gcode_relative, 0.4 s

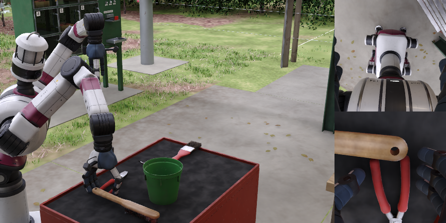R 460 -471 24, -3 -1 -100, -84 55 2, 68, tips 0 -43 145, 23 42 147, 0 42 147, -23 42 147. L 457 35 276, 0 0 -100, 0 -100 0, 126, tips 0 76 145, 23 -74 147, 0 -74 147, -23 -74 147. Camera 471 -1799 777, 14 93 -34, 99 -16 -1

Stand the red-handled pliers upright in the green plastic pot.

T1 G91 G1 X0.4 Y0.1 Z-8.4 A0.0 B0.0 C0.0 S69.0
T1 M100 (thumb) 0.0 -1.2 0.0
